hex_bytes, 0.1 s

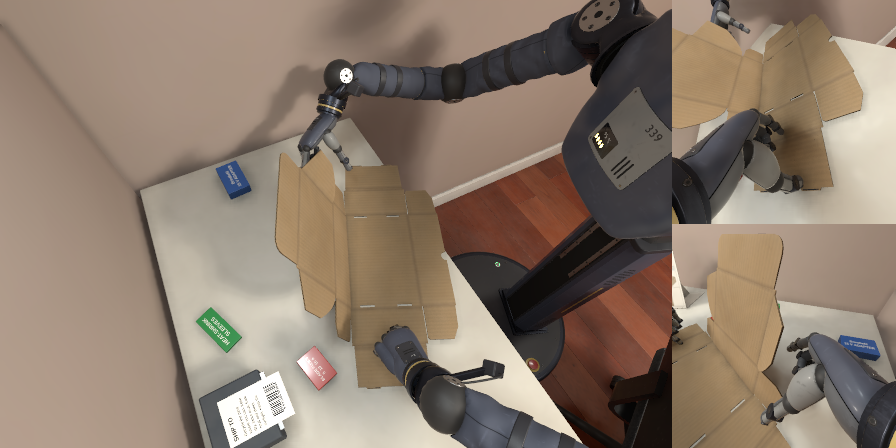R -25 677 544, 28 79 -54, -87 -3 -49, 72, tips 15 -12 123, 15 106 123, 6 44 75, -10 40 67, -21 39 59. L 122 760 153, -4 100 -1, 33 1 -94, 49, tips 15 -2 124, 15 -89 125, 6 -43 74, -10 -41 66, -22 -39 60. Base. Camera 776, 0 85 52, 100 0 0

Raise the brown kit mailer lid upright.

87C8168B27D38637814158008008008008008008008008008008008008008008008008008008008008007BA8008008007FF7EF7FF800800800800800800800800800800800800
